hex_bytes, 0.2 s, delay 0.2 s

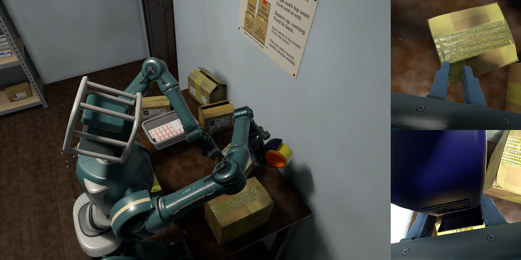R 248 939 722, 39 87 -29, -59 0 -81, 58. L 92 1004 793, 50 84 22, 41 0 -91, 21. Base. Camera 1895, -1 73 68, 100 2 0

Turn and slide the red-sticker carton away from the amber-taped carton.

9F188F69180080080090A87480A85C6397FBACB8D7800800800
